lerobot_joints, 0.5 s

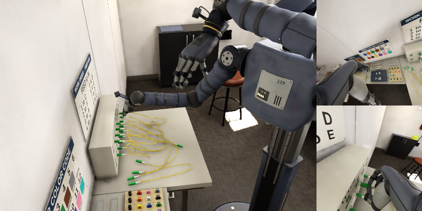R joints 9 32 19 84 -17 -86 105, 449 -661 1032, 36 -26 -90, -50 -87 5, 0, tips 17 36 106, 19 56 108, 7 45 63, -10 42 56, -22 42 51. L joints 128 5 -83 93 92 -97 88, 433 -86 1471, 0 0 -100, -100 0 0, 96, tips 15 12 123, 21 -106 124, 4 -106 125, -13 -107 122, -28 -104 102. Torso joints 911. Base. Camera 863 419 1787, -44 -73 -53, -84 54 -5
{"right_j1.pos": 9.4, "right_j2.pos": 31.7, "right_j3.pos": 18.7, "right_j4.pos": 84.2, "right_j5.pos": -16.8, "right_j6.pos": -86.4, "right_j7.pos": 104.5, "right_grip.pos": 0, "right_thumb_x.pos": 17.2, "right_thumb_y.pos": 35.8, "right_thumb_z.pos": 106.4, "right_index_x.pos": 18.7, "right_index_y.pos": 55.8, "right_index_z.pos": 108.4, "right_middle_x.pos": 6.7, "right_middle_y.pos": 45.1, "right_middle_z.pos": 62.6, "right_ring_x.pos": -10.3, "right_ring_y.pos": 42.4, "right_ring_z.pos": 55.7, "right_little_x.pos": -22.0, "right_little_y.pos": 42.0, "right_little_z.pos": 50.9, "left_j1.pos": 128.5, "left_j2.pos": 5.5, "left_j3.pos": -83.3, "left_j4.pos": 93.4, "left_j5.pos": 91.9, "left_j6.pos": -96.8, "left_j7.pos": 88.2, "left_grip.pos": 100, "left_thumb_x.pos": 15.1, "left_thumb_y.pos": 12.0, "left_thumb_z.pos": 123.1, "left_index_x.pos": 21.1, "left_index_y.pos": -105.7, "left_index_z.pos": 124.2, "left_middle_x.pos": 4.0, "left_middle_y.pos": -106.2, "left_middle_z.pos": 125.3, "left_ring_x.pos": -12.5, "left_ring_y.pos": -106.9, "left_ring_z.pos": 121.6, "left_little_x.pos": -28.1, "left_little_y.pos": -104.4, "left_little_z.pos": 102.2, "t1.pos": 911.3, "forward.pos": 0.0, "left.pos": 0.0, "turn_left.pos": 0.0}

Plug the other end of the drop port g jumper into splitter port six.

{"right_j1.pos": 10.7, "right_j2.pos": 31.9, "right_j3.pos": 18.2, "right_j4.pos": 82.5, "right_j5.pos": -17.1, "right_j6.pos": -85.8, "right_j7.pos": 104.5, "right_grip.pos": 0, "right_thumb_x.pos": 19.5, "right_thumb_y.pos": 54.4, "right_thumb_z.pos": 95.0, "right_index_x.pos": 22.7, "right_index_y.pos": 37.8, "right_index_z.pos": 94.5, "right_middle_x.pos": 6.7, "right_middle_y.pos": 45.4, "right_middle_z.pos": 62.7, "right_ring_x.pos": -10.6, "right_ring_y.pos": 42.1, "right_ring_z.pos": 56.1, "right_little_x.pos": -21.7, "right_little_y.pos": 42.1, "right_little_z.pos": 50.6, "left_j1.pos": 128.4, "left_j2.pos": 5.5, "left_j3.pos": -83.3, "left_j4.pos": 93.4, "left_j5.pos": 91.9, "left_j6.pos": -96.7, "left_j7.pos": 88.1, "left_grip.pos": 100, "left_thumb_x.pos": 15.1, "left_thumb_y.pos": 12.0, "left_thumb_z.pos": 123.1, "left_index_x.pos": 21.1, "left_index_y.pos": -105.7, "left_index_z.pos": 124.2, "left_middle_x.pos": 4.0, "left_middle_y.pos": -106.2, "left_middle_z.pos": 125.3, "left_ring_x.pos": -12.5, "left_ring_y.pos": -106.9, "left_ring_z.pos": 121.6, "left_little_x.pos": -28.1, "left_little_y.pos": -104.4, "left_little_z.pos": 102.2, "t1.pos": 911.3, "forward.pos": 0.0, "left.pos": 0.0, "turn_left.pos": 0.0}
